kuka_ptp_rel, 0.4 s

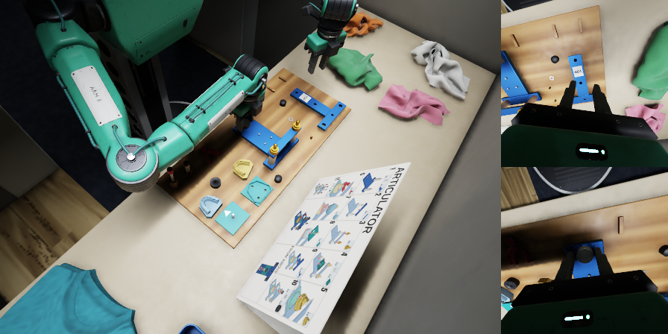R joints 75 20 -87 112 76 -94 91, 458 0 844, 0 -1 -100, 0 100 -1, 41. L joints 98 53 -95 113 94 -90 39, 534 254 950, 0 1 -100, 35 94 1, 33. Torso joints 569. Base. Camera 805 -487 1612, -26 42 -87, 77 63 7

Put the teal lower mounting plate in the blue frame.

R: PTP_REL {A1 3.49, A2 2.82, A3 3.83, A4 -1.09, A5 4.73, A6 -2.72, A7 -4.19}
